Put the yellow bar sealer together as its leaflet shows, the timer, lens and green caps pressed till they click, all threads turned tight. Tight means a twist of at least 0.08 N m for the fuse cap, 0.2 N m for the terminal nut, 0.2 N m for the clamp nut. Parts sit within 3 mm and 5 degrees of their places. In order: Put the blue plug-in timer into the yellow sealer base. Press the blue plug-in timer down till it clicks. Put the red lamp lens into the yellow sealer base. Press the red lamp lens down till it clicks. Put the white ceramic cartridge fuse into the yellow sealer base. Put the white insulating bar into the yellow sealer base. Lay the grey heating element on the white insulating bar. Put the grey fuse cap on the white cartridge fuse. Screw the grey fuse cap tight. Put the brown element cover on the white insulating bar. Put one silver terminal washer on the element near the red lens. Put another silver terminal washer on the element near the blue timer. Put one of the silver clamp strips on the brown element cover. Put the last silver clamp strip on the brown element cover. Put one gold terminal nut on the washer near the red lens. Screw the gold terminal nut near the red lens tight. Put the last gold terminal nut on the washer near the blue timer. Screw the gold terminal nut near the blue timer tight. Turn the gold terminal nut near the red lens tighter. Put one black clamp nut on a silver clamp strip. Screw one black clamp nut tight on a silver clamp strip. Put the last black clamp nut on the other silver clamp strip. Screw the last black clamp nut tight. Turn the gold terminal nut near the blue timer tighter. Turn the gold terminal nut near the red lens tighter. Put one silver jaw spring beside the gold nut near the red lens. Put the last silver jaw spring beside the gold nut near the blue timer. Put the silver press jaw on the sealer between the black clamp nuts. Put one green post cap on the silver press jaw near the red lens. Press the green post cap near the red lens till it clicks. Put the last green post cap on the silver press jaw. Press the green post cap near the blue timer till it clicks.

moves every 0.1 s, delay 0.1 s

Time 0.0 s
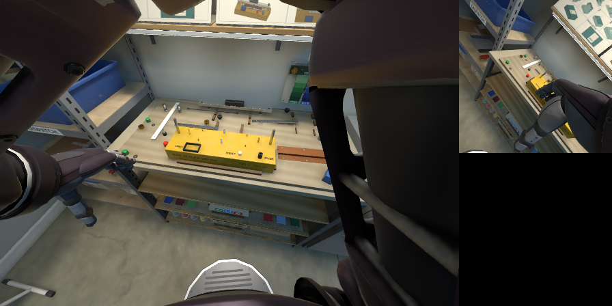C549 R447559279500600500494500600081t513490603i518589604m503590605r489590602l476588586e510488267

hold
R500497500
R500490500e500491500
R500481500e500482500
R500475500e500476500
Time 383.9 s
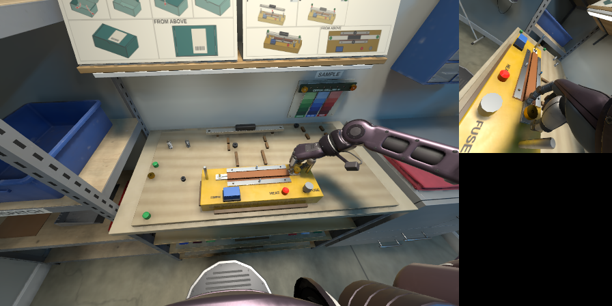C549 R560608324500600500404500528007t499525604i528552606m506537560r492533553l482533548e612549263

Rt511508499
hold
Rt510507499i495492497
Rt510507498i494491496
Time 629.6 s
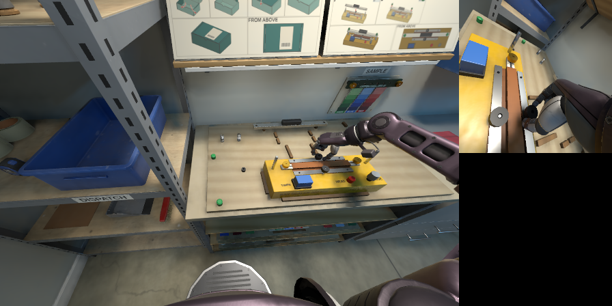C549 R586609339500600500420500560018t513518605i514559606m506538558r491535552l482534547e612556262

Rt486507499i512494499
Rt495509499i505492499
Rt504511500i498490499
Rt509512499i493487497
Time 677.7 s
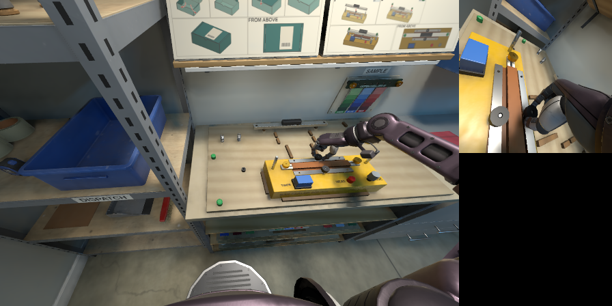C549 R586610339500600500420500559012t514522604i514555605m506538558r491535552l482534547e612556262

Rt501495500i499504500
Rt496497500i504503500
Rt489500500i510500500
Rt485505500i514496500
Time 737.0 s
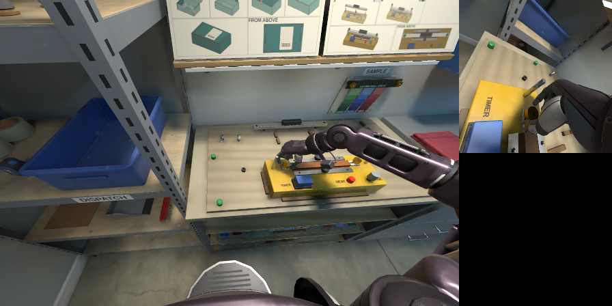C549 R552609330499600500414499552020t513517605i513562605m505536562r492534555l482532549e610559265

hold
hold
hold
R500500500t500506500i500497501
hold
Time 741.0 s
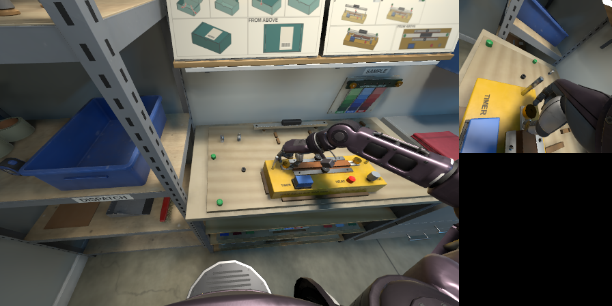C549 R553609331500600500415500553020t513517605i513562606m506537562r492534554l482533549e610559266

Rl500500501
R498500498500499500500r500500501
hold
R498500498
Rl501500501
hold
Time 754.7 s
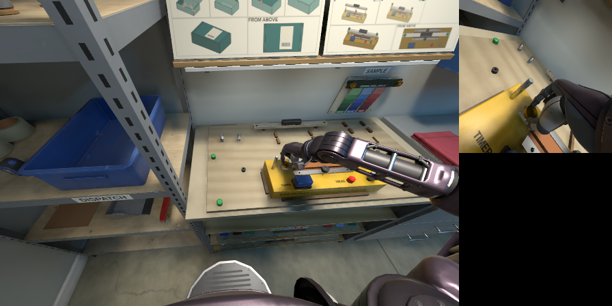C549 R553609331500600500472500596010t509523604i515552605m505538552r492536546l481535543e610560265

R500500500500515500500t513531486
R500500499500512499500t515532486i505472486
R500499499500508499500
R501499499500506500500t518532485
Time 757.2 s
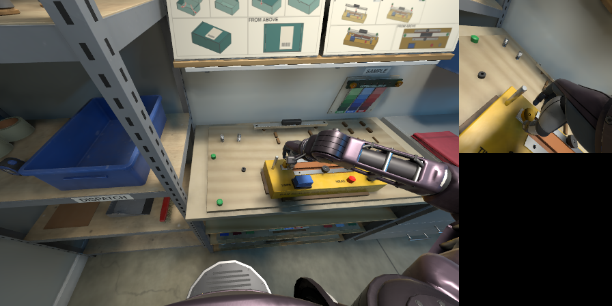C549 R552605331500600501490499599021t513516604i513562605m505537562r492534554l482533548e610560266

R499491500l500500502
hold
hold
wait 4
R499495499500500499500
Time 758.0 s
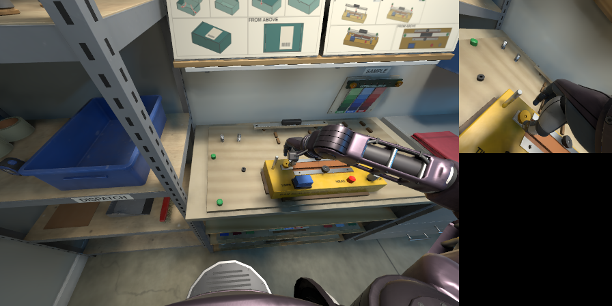C549 R552603331500600501490499599021t513516604i513562605m505537562r492534555l482533550e610559267

R499491499
R498491500
hold
hold
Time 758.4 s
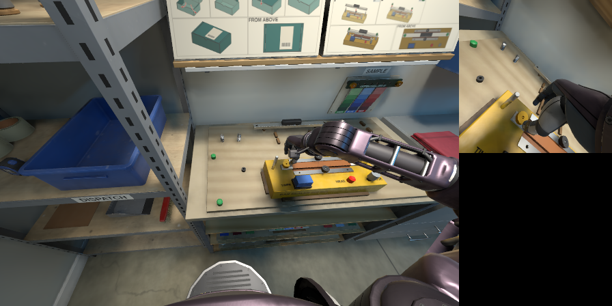C549 R552600331501600501490499599021t513516604i513562605m505537562r492534555l482533550e610559267

hold
B500497500
B500488500
R500500499 B500474500
B500461500
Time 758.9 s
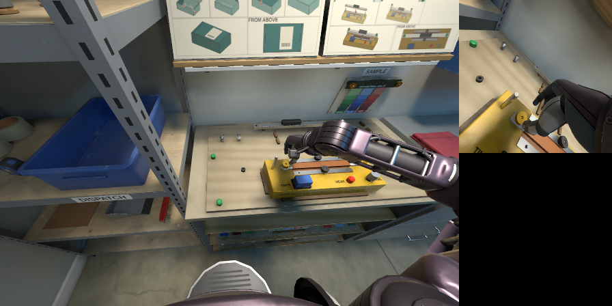C549 R553600331501600501490500599021t513516604i513562605m505537562r492534555l482533550e613559267

B499451500
B499447500
B499447500
B500451500
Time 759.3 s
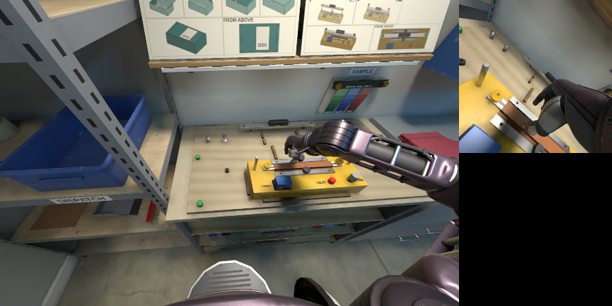C549 R552600331500600501490500599021t513516604i513562605m505537562r492534555l482533550e612558267

B500458500
B500469500
B500483500
hold
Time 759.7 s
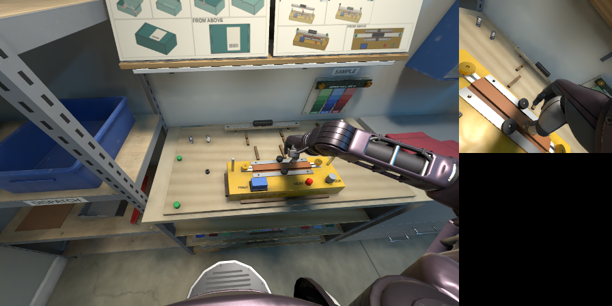C549 R551600331500600500490500599021t513516604i513562605m505537562r492534555l482533550e608559267

hold
hold
hold
R503501500499500500500
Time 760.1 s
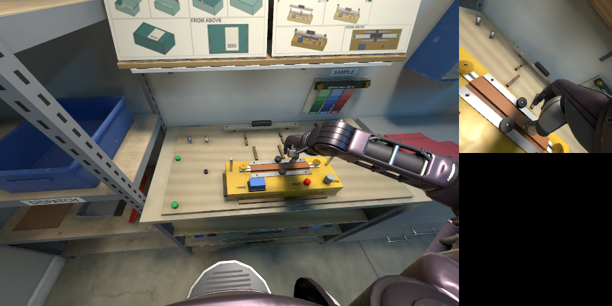C549 R552600331501600501490499599021t513516604i513562605m505537562r492534555l482533550e610559267

hold
hold
hold
R502499499500496500500t500504500i500496500
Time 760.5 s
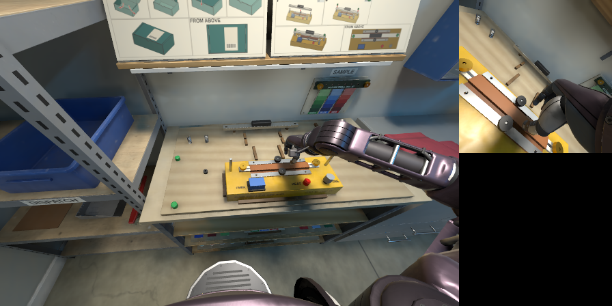C549 R552600331501600500489500599021t513516604i513562605m505537562r492534555l482533550e609559267

R506498500500492500500t501512498i501488498m500500498r500500499l500500499
R511497500500487500500t500506499i500494499m499500500r500499500l501500500
R513496500500484500500t500498500i500503500m500500501
R515495500500481500500l500500501
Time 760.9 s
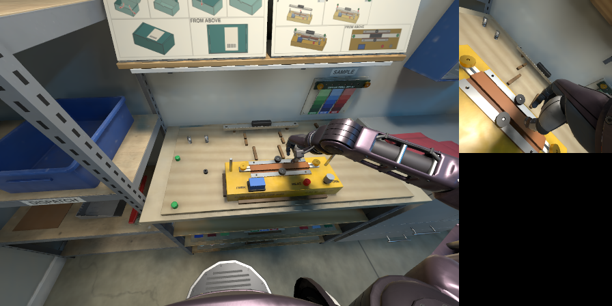C549 R555600331501600499477501597009t513524603i513554604m505537561r492534555l482533550e612557263

R515494501500481500500
R515494501500480500500
R515495501500481500500
R516495501500480500500
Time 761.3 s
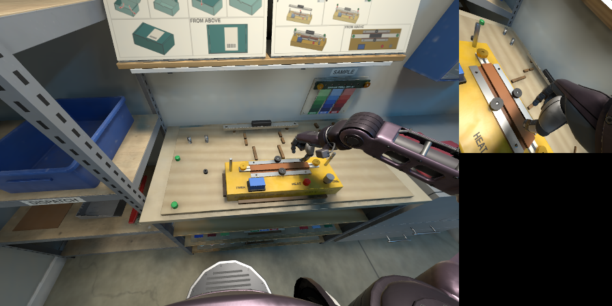C549 R562598331501600499453501588018t513518604i513561605m505537563r492533555l482533550e613555258

R516495501500480500500
R516495501500480500500
R516495501500481500500
R515495500500480500500
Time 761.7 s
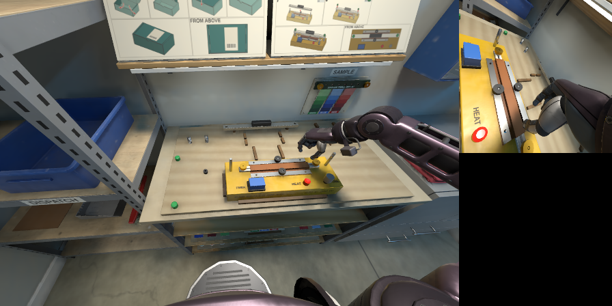C549 R568596331500600500431500573019t513518604i513561605m505537563r492533555l482533550e614554257

R515495500500480499500
R515495501501480499500
R515496501501480500500
R514496500500481500500
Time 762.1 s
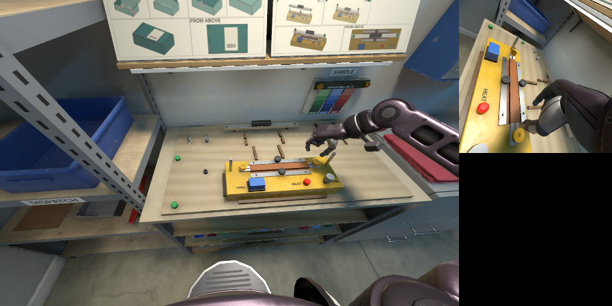C549 R575594332501600500414500552019t513518604i513561605m505537563r492533555l482533550e613555259

R513498500500482500500
R510507501500486499500
R508516500500490499500
R504523500
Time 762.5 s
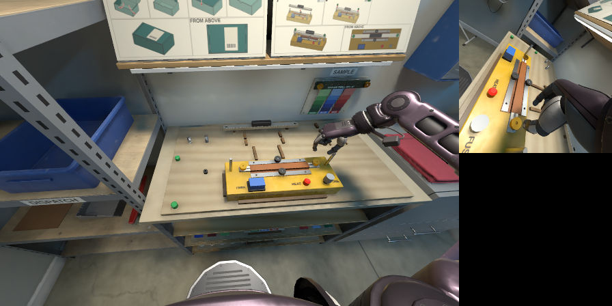C549 R580595332500600500405500532019t513518604i513561605m505537563r492533555l482533550e612557262

R501524500500498500500
R500517499
hold
R499500499
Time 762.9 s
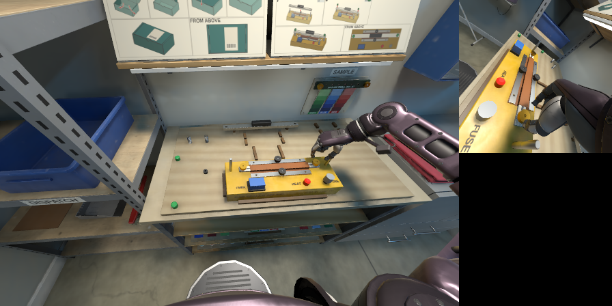C549 R581603332500600500404500529019t513518604i513561605m505537563r492533555l482533550e611558262

hold
hold
R499499500
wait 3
R499501500
R499503500
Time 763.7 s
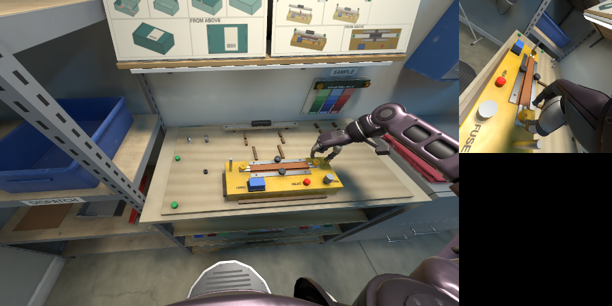C549 R581603332500600500404500529019t513518604i513561605m505537563r492533555l482533550e611558263

R499505500
R498506500
R498506501
R499506501
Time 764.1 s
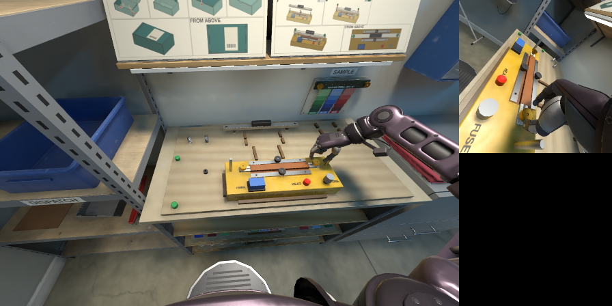C549 R581605332500600500404500529019t513518604i513561605m505537563r492533555l482533550e611559263

R499506500
R499506499
R499505499
R499505500
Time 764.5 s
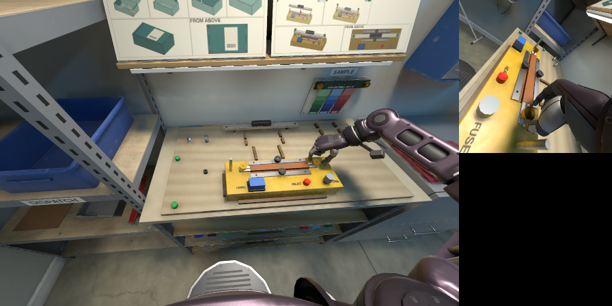C549 R581608332500600500404500529019t513518604i513561605m505537563r492533555l482533550e611560263

R499505500
hold
hold
hold
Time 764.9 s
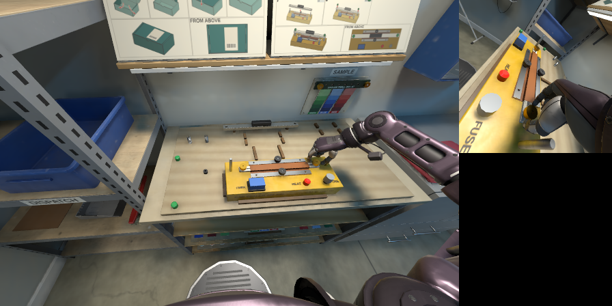C549 R581609333500600500404500529019t513518604i513561605m505537563r492533555l482533550e611560263

Rt500505500i500496500
R498500499499500500500
Ri500496500
Rt500499500i500496500
R499499500i500496500
Ri500496500
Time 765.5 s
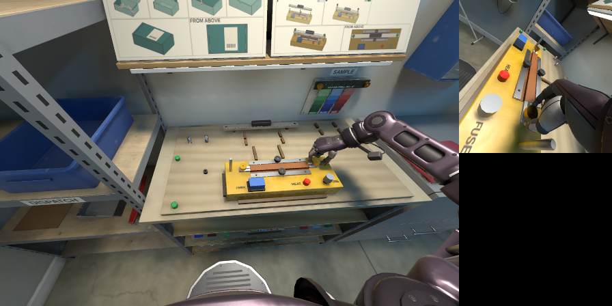C549 R581609333500600499404500529015t513519604i513556605m505537563r492533555l482533550e611560264

Rt500506499i500495499
Rt501519495i502484494m500500498r500501498l501500498
Rt502524492i503479491m500500497r500500497
Ri504479491
Rt502523492i504478491m500500497r500500498l501500498
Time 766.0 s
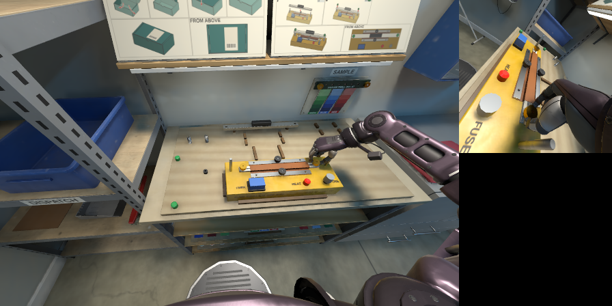C549 R581609333500600499404500529011t513522604i513554605m506537560r492534553l482533549e611560263

Rt502524492i504477491m500500497r500500498
Rt502525491i503475489r500500498l500500498
R498499497500499500500t504528489i503473487m500500497r500500498l500500498
Rt506530487i503471485r500500498l500500498
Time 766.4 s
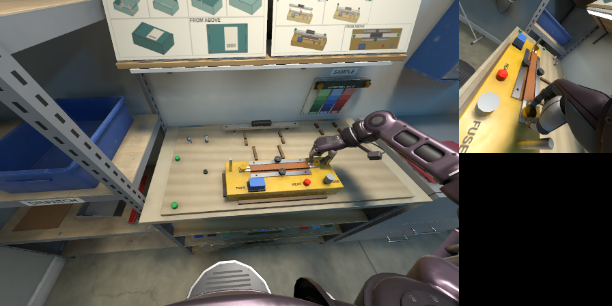C549 R581609333500600500404500529009t510523604i514553605m506537557r492533551l482533546e611560263

Rt508531487m500500497r500500498
Rr500501498l500500498
Rm500500498l500501498
hold
hold
R499499498m500501499r499501499l500501499
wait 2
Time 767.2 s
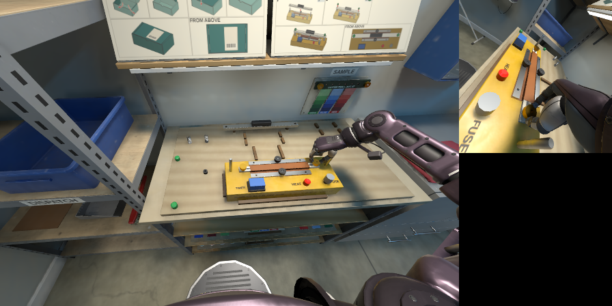C549 R581609333500600500404500528009t511524604i513552605m506538553r491535547l482535543e610560264

hold
Rt507527489i505474488r500501500
Rt503513496i502488496
Rt500499500i500501500r500499500
Rt500497500i500503500r500499500
Rt500496500i500504500
Rt502494500i500506500m500499503r500500502l500499502
Rt503495500i500507500m500499506r500499505l500499504
